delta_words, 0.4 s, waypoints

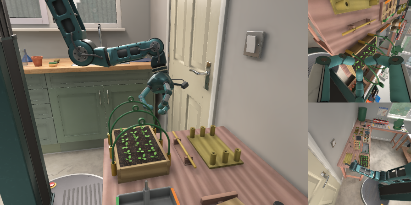R 11 276 645, -11 65 -75, -49 -69 -53, 28, tips 0 -22 137, 19 11 137, -19 11 136. Camera 374, 0 35 94, 100 0 0

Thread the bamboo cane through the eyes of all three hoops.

R right 28 down 17 away 4 tipaway 17 cw 17 tipright 10 close 1t500500500i500500500m500500500
